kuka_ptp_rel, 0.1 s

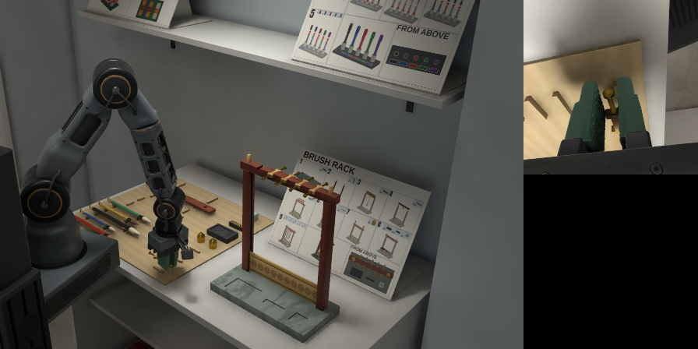R joints 50 28 139 23 18 36, 255 -201 53, 5 12 -99, -95 32 -1, 15. Torso joints 496. Base. Camera -915 -1003 986, 82 37 -43, 42 -91 2

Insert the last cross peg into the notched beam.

PTP_REL {A1 0.51, A2 -3.36, A3 0.32, A4 -1.32, A5 1.93, A6 4.86}
GRIP(0.0)
